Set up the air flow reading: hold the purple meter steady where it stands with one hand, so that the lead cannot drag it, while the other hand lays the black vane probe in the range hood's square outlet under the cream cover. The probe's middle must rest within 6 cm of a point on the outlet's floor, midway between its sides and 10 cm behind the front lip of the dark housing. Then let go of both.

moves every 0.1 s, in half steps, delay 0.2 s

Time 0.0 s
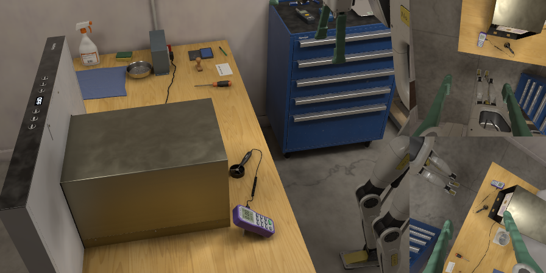C540 R563662620500596472428480434124e620596694 L577654519500600500487500599124e647585495

hold
R498506499 L498506499
R496518500501500498500e485520503 L492524498500500496500e484516496
R496532500e472538506 L481554497502500492500e462536496
R494544499e468554511 L471584496502500487500e445558492
R494546499499500497500e470560514 L466602496503500486500e437570488
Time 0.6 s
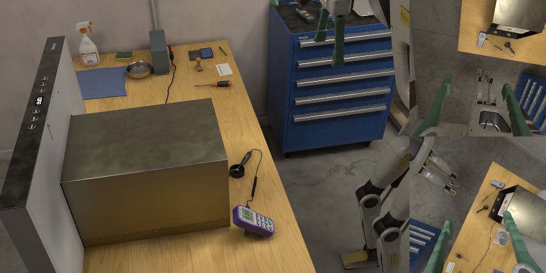C540 R563666620501596472428481434124e617601694 L575660518503600501486500599124e643589494

R497550501e465568516 L469616495501500485500e429580484
R503546499e463572515 L477610497502500487500e436578485
R504542500e465572511 L483598498501500489500e448574487
R504542500e467568508 L487586498503500490500e457568492
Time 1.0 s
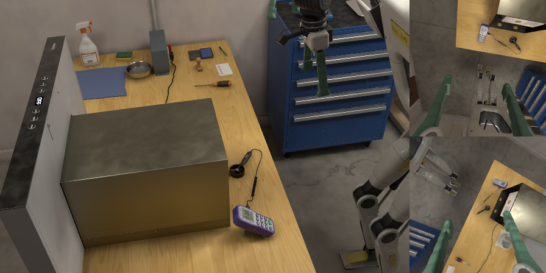C540 R562677620502596472427482434124e609615698 L568684517514599502487500599124e628605492

R500546500e472560502 L489576499502500492500e464562495
R491558500502500496500e472558497 L487574498502500492500e469560495
R487568498502500492500e470558494 L490576497502500492500e467562494
R488568496502500492500e472556493 L490572497501500494500e471560496
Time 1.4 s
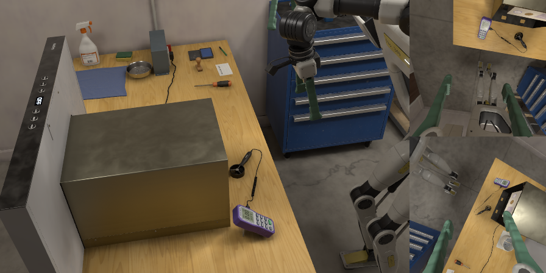C540 R562688620502596472427483434124e603629699 L566701517521598503487500599124e620619490

R490568497501500494500e476556494 L492570498501500494500e475558496
R492566498501500494500e477556497 L496568500501500494500e474558498
R493564501501500494500e478554495 L496566500501500494500e475558496
R492560498501500494500e481552497 L494562499500500496500e479554496
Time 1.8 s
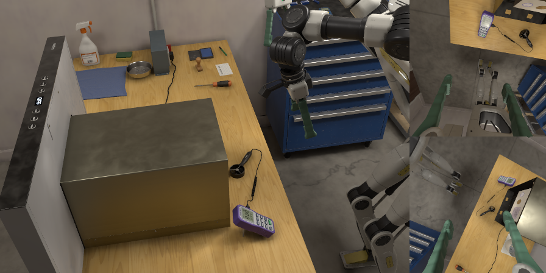C540 R559703620508596473426487434124e597641698 L564717517526597504487500599124e614632490

R492558498500500496500e484550496 L496560498500500496500e481552497
R494556499500500496500e484550496 L496558498500500496500e483552498
R496558500500500496500e483550498 L497558501500500496500e483552498
R494554499500500496500e484548496 L497556501500500496500e483550498
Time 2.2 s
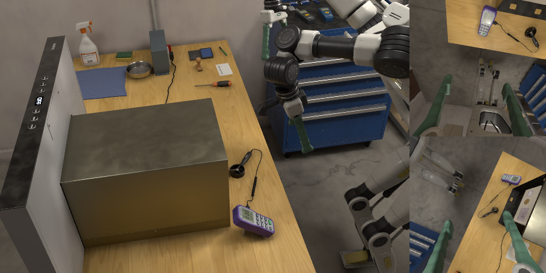C540 R558715620511596473426490433124e594652698 L563730517529596504487500599124e610644489

R494554499500500496500e486546497 L497554501500500496500e485548499
R496546500e488542496 L496546498502500496500e488544501
R497534501501500498500e494536495 L498534499e495536506
R500518500 L500518500
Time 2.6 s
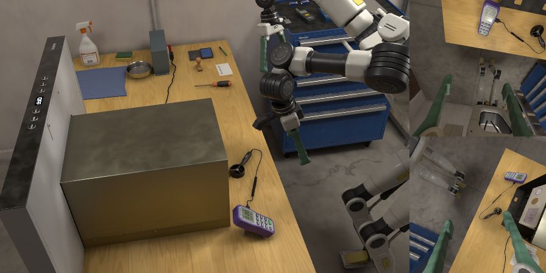C540 R557727620514595474426493433124e591662697 L562741517532595504487500599124e606654489

L500506500500500500500
hold
hold
hold
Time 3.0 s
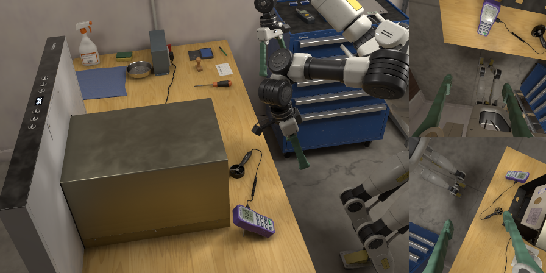C540 R557728620514595474426493433124e590665697 L562743517532594505487500599124e606656489

R498502499 L500502500
R496512500496504498500 L495512497498500504500
R491538500492514498500e495534536 L482532495498502513500e502512461
R486562502486522497500e495558558 L470552494498502521500e503522437
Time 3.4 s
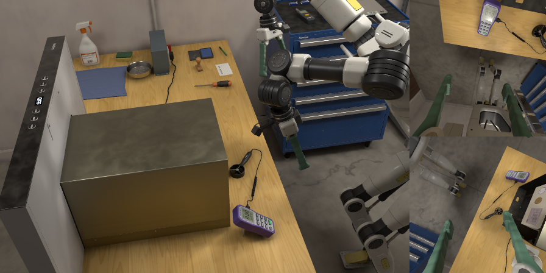C540 R556729619515595473425493434124e590666698 L562744516532595504487500599124e606657489

R481574502482528495500 L462560494499502529500e505528428
R480578503482530495500 L460566495499502533500e501536427
R480580503481530497500 L462566494498502535500e500542430
R481580502479530496500 L467566494499502533500e494554432
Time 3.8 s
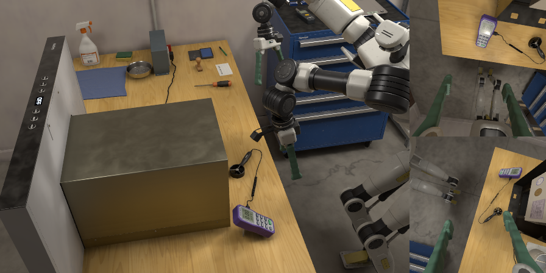C540 R553744620511591460414489451124e589680710 L554757515514599502489499599124e606663475

R480580503479530496500 L471564494499504533500e494556436
R479580503481530497500 L473564495497504532500e494560441
R480580503481530497500 L478566495497502532500e496554451
R480580503480530495500 L482566495497502532500e498548459
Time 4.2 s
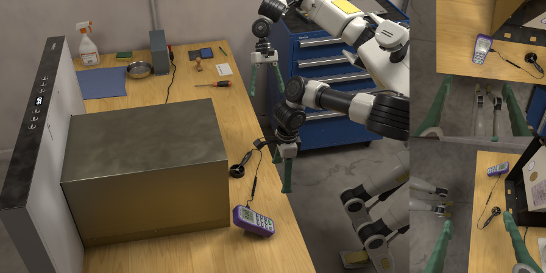C540 R548761620503584446405486473124e592696722 L548770514490599501491498600124e605674462

R479578505479532496500 L486564497498504535500e498554461
R479580505481532497500 L488566496499504533500e494562463
R479580505481530497500 L491564495497502532500e490562470
R480580503481530497460 L495564497497502532472e489554481
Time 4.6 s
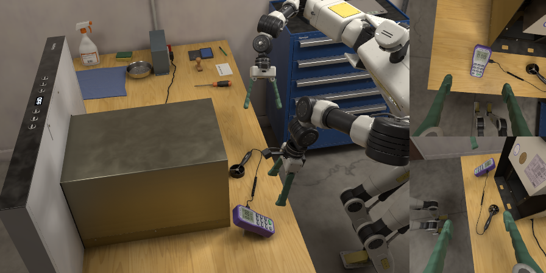C540 R544778621492576436401487497124e597710730 L545785514466594500494498600124e603686454

R479580505481530497460 L500564500497504532500e488570480
R479580505482530495460 L504562500497504532500e489600472
R478580504481530497500 L505562498499502533500e494618472
R478578504481530497460 L507562499499502533500e495600484
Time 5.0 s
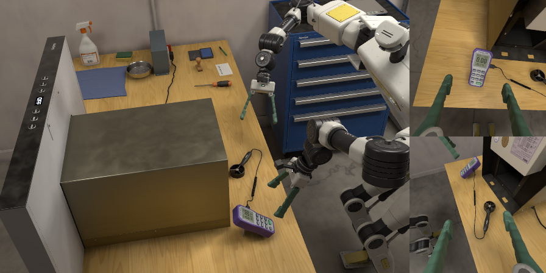C540 R540795622480567429402492520115e601721734 L545798513446584499496499600113e601702449

R479574505483530498460 L511556501497504532500e500584491
R483564507486526497460 L512544504497504528500
R487552504487520498472 L511536501499502520500
R490536502491514500500 L507526499499500515500
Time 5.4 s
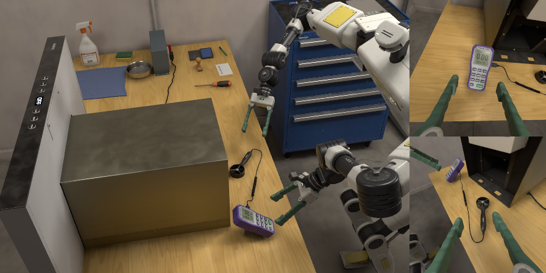C540 R536811623466559427409498541059e603731735 L547810514429570499499500600096e600721446

R496522500496508500500 L505516498
R497512501497504501500 L504506502500500504500
hold
L500500500
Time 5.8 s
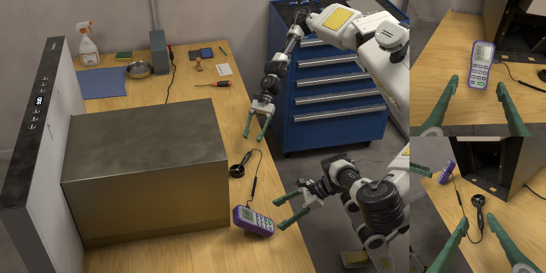C540 R534816623461556427412500547046e603734734 L548814513424565499498500600096e602728445

hold
hold
R494510490 L483516503500502500500
R489522481500502500500 L464530504e510510489
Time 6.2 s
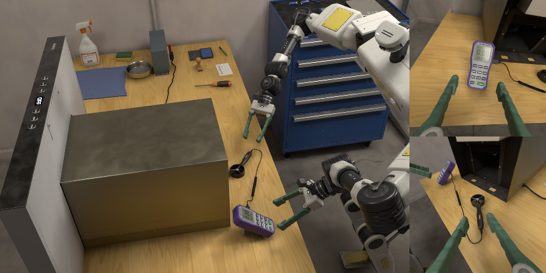C540 R534816623461556427412500547046e603735734 L548814513424565499499500600096e603728444

R486528475 L456536502500502500500e501506498
R485534477500502500500 L449536503
R487542478 L443544502
R488544483500502500500 L447542502
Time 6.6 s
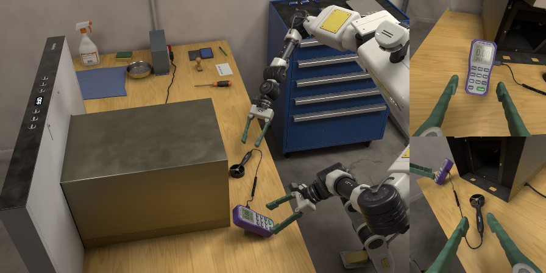C540 R531822619460556427412500548046e598738730 L539821514424565499499500600096e603730444

R492540489 L459534502502502501463e487508516
R496532494 L477520502
R501526498
R500514500 L500500500500502500500
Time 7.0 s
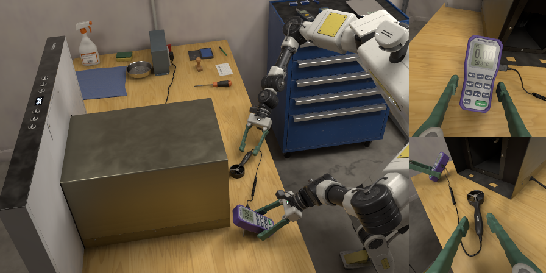C540 R529831616460556428413500549046e594743726 L530828514423564500500500600092e601733447

hold
R500500500
R500500500500500500460
R500500500500500500460
